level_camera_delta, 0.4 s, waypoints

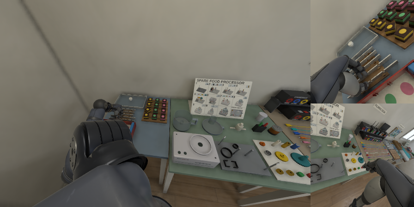R 489 308 78, 0 100 0, 81 0 59, 96, tips 15 -12 123, 21 106 124, 4 106 125, -13 107 122, -28 104 102. L -273 594 534, 0 100 0, -24 0 -97, 14, tips 15 -32 124, 24 -61 126, 6 -61 125, -10 -40 66, -22 -40 60. Base. Head 54 41. Camera 660, 0 66 75, 100 0 0

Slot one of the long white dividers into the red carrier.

R500500500t500500500 L502514500500490500501t500500500i500500500m500500500r500500500l500500500 B500500500 E500500
